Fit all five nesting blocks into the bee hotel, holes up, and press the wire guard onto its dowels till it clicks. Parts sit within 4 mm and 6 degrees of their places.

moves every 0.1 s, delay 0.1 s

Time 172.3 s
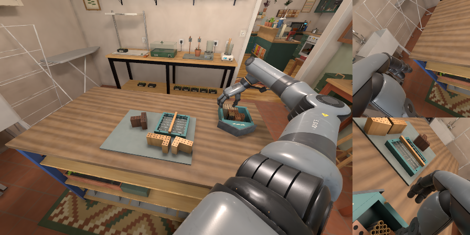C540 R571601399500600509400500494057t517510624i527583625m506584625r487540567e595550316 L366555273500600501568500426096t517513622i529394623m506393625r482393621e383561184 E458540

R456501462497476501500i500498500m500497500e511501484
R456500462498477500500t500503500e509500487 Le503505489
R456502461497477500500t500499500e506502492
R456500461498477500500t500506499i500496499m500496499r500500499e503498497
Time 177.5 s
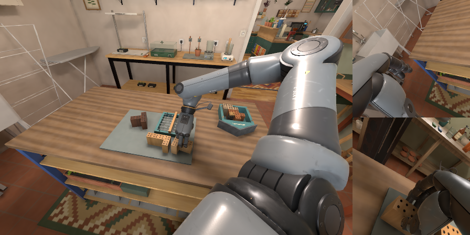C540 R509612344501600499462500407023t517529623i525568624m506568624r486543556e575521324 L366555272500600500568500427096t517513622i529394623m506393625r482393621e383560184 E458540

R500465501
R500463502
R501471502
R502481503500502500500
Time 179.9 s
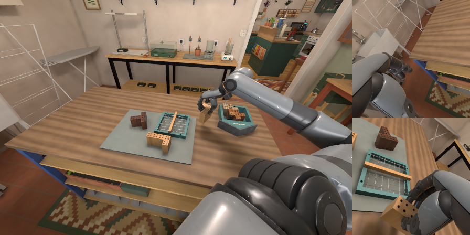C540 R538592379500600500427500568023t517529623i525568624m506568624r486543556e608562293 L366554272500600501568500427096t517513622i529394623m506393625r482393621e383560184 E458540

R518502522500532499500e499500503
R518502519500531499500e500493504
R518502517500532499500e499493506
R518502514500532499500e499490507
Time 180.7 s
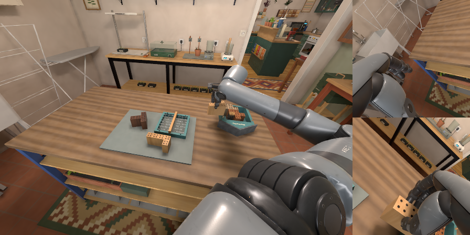C540 R552592391500600499507501600023t517529623i525568624m506568624r486543556e606560297 L366554272500600501568500427096t517513622i529394623m506393625r482393621e383560184 E458540

R515501504500532499500
R515501504500532499500e492484518
R515501505499532499500e491480518
R515502506499532499500e489478520
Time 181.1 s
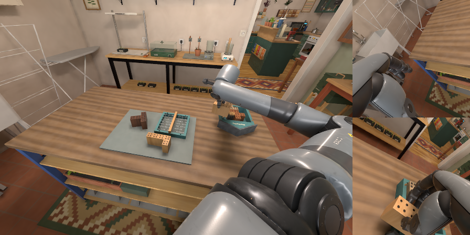C540 R559592393501600500557500582023t517529623i525568624m506568624r486543556e604556303 L366554272500600501568500427096t517513622i529394623m506393625r482393621e383560184 E458540

R515501508500531499500e487478520
R515501509500531499500t504525491
R515501509499532500500
R515501511499532500500
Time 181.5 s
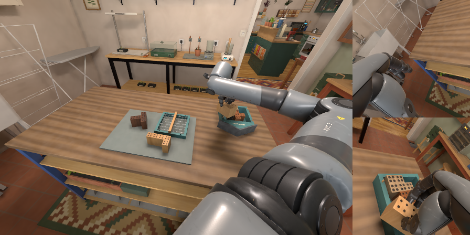C540 R566592395501600499588500547023t517529623i525568624m506568624r486543556e599548311 L366554272500600501568500427096t517513622i529394623m506393625r482393621e383560184 E458540

R514502513499531499500
R512504513499527499500
R510505512500523500500
R508507510500517500500e468459510
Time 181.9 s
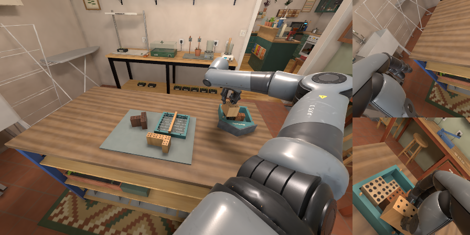C540 R572593399500600497600500503023t517529623i525568624m506568624r486543556e588535320 L366554272500600501568500426096t517513622i529394623m506393625r482393621e383560184 E458540

R505508508500512500500e470469508
R502508507499507500500e482484504
Re496495500
R501503506500501500500
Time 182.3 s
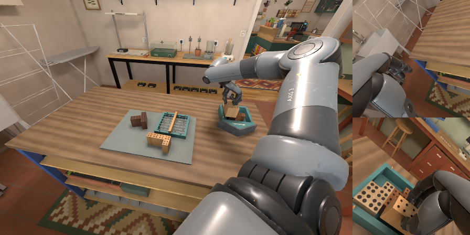C540 R575595401500600498599500484023t517529623i525569624m506568624r486543556e575521325 L366555272500600501568500427096t517513622i529394623m506393625r482393621e383560184 E458540

hold
hold
R500504506
R501505508
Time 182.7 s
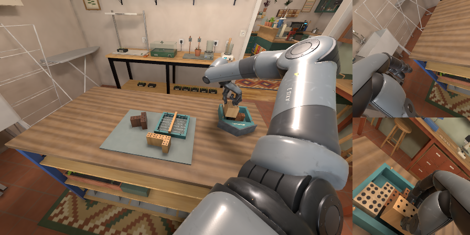C540 R575595401500600498599500483023t517529623i525569624m506568624r486543556e574521325 L366555272500600500568500426096t517513622i529394623m506393625r482393621e383560184 E458540

R501505508500500499500
R500505506
R500505504
R500506504
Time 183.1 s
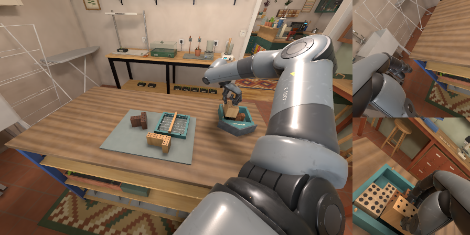C540 R575596402501600499599499483023t517529623i525569624m506568624r486543556e573520325 L366555272500600500568500427096t517513622i529394623m506393625r482393621e383560184 E458540

R500507505
R500508505
R501511506
R502514507
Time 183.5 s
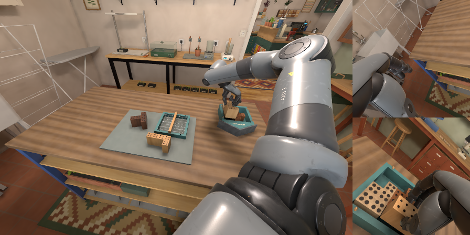C540 R575597402501600499599499483023t517529623i525569624m506568624r486543556e572521326 L366555272500600501568500427096t517513622i529394623m506393625r482393621e383560184 E458540

R501513506
R500513505
R500509504
hold
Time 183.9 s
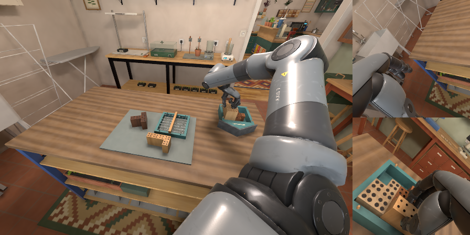C540 R576602402501600499599499483023t517529623i525568624m506568624r486543556e569521327 L366555272500600501568500426096t517513622i529394623m506393625r482393621e383560184 E458540

hold
hold
hold
R500508504500500501500
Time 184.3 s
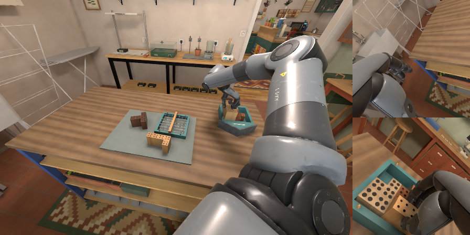C540 R576603402501600499599499483023t517529623i525568624m506568624r486543556e569521328 L366555272500600500568500426096t517513622i529394623m506393625r482393621e383560184 E458540

R500512504
R500514504
R500514504t502519494i499489497m500490497
R500512504t501506498i500496499m500497499
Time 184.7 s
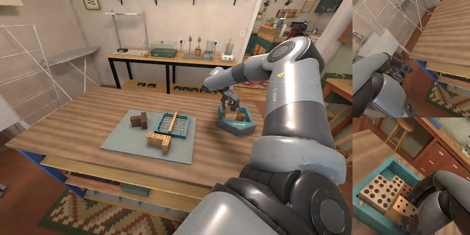C540 R576607402500600499599500483023t517529623i525569624m506568624r486543556e568522328 L366555272500600501568500427096t517513622i529394623m506393625r482393621e383560184 E458540

R500509504t500499500i500501500m500501500
Rt500499500m500501500
Rt500499500i500502500m500502500
Rt500499500i500503500m500502500
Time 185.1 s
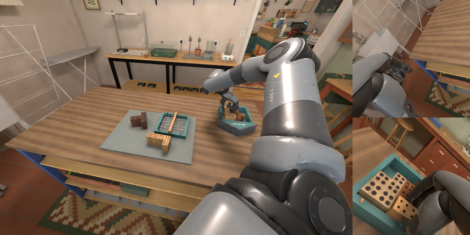C540 R576609402500600499599500483027t517526623i526570624m506570624r486543556e567522329 L366555272500600501568500426096t517513622i529394623m506393625r482393621e383560184 E458540

Rt500496500i500504500m500504500r500500501
Rt500495500i500502500m500502500r500499505
Rr500497506
Rr500498507
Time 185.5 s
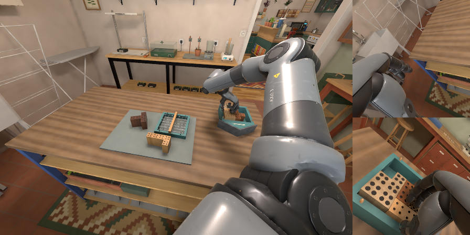C540 R576609402500600499599500483033t517523623i526573624m506573624r487542558e567522329 L366555272500600501568500426096t517513622i529394623m506393625r482393621e383560184 E458540

Rr500499505
R501504504r500500504
hold
R501504504500500500500
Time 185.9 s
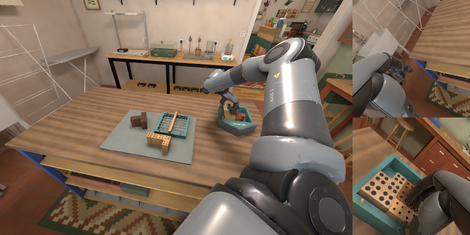C540 R576609402500600499599500483035t517521623i526573624m506573624r487540566e567522329 L366555272500600501568500426096t517513622i529394623m506393625r482393621e383560184 E458540

hold
hold
R501497505
R500487505t500496501i500504501m500504501
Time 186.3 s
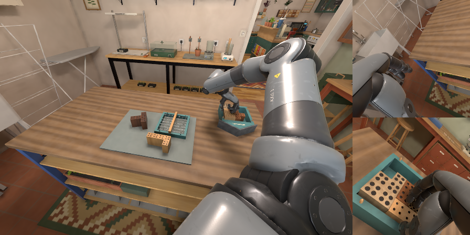C540 R576609402500600500599500484035t517521623i526573624m506573624r487540566e567522329 L366555272500600501568500426096t517513622i529394623m506393625r482393621e383560184 E458540

R500472504500497501500t500495500i500505500m500505500
R498461503500494501500t500495500m500504500e544510480
R493457502499489500500e550534482
R492455501499487500500e544548486
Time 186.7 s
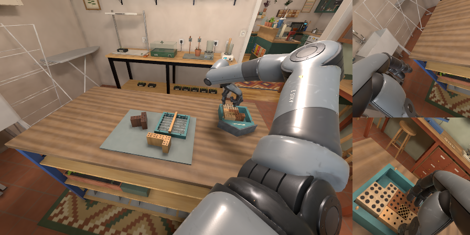C540 R575594402499600500599501490044t517517623i526577624m506577625r487540566e577523324 L366555273500600501568500426096t517513622i529394623m506393625r482393621e383560184 E458540

R492454500499486500500
R491455498500485500500
R489464496500487500500
R490476496499490500500e503500497
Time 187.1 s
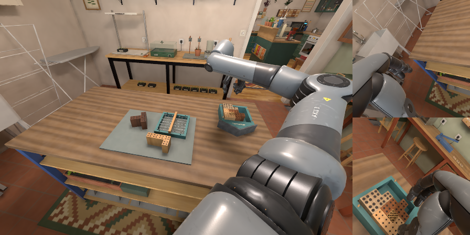C540 R571574400499600500599501511045t517516623i526578624m506577625r487540566e590538319 L366555272500600500568500426096t517513622i529394623m506393625r482393621e383560184 E458540

R494489499499494499500e501493497
hold
hold
hold
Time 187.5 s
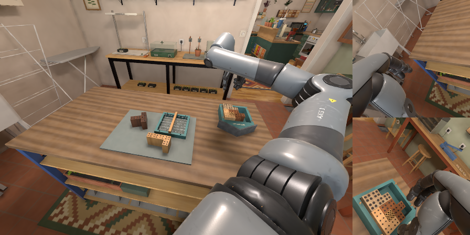C540 R569569399500600499598500518045t517516623i526578624m506577625r487540566e591538319 L366555273500600501568500426096t517513622i529394623m506393625r482393621e383560184 E458540

hold
hold
R500501502
R500501503
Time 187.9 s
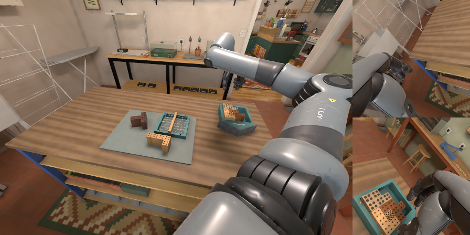C540 R569570399500600499598500518045t517516623i526578624m506577625r487540566e591538319 L366555272500600501568500426096t517513622i529394623m506393625r482393621e383560184 E458540

hold
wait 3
R499503502500500501500
R497505502500499501500
R495507503
